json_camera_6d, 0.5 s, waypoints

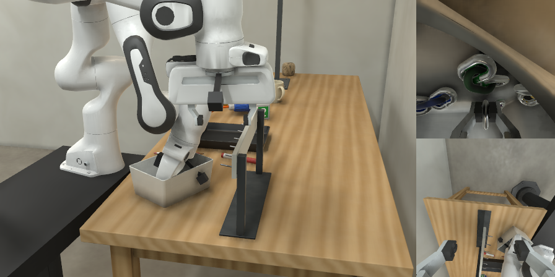R 29 -38 931, 6 92 38, -99 0 15, 80. L -125 135 1403, -38 89 24, -18 18 -97, 8. Camera 639, -1 -94 -35
{"right": {"position": [0.029, -0.038, 0.931], "rotation": [-0.134, 0.386, -0.913, -0.989, -0.001, 0.145], "gripper": 0.080}, "left": {"position": [-0.125, 0.135, 1.403], "rotation": [0.906, 0.413, -0.092, -0.181, 0.182, -0.967], "gripper": 0.008}}

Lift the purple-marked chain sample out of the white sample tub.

{"right": {"position": [0.025, -0.036, 0.932], "rotation": [-0.141, 0.419, -0.897, -0.987, 0.008, 0.159], "gripper": 0.048}, "left": {"position": [-0.125, 0.129, 1.400], "rotation": [0.906, 0.413, -0.091, -0.180, 0.182, -0.967], "gripper": 0.000}}
